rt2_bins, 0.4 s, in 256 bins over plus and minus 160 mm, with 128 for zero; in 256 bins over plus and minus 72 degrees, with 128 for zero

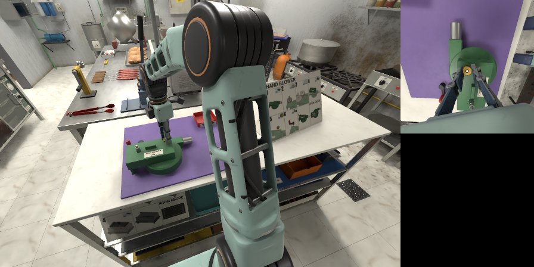R 525 91 120, 1 0 -100, -95 -31 0, 23. Base. Camera 0 109 589, 71 -24 -66, -31 -95 0

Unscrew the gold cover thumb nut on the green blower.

0 129 128 128 128 129 211 255 128 128 128
